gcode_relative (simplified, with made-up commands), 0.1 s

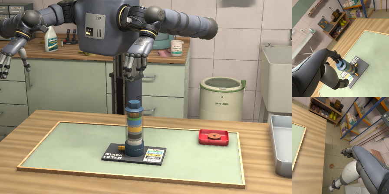R 593 8 241, 0 0 -100, 100 0 0, 96, tips 15 -12 123, 21 106 124, 4 106 125, -13 107 122, -28 104 102. L 462 494 281, 0 0 -100, -100 -9 0, 59, tips 15 -10 124, 24 -84 125, 7 -84 125, -10 -40 66, -22 -39 59. Base. Camera 1605 1353 693, -77 -55 -33, -58 81 0

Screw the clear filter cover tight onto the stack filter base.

M2
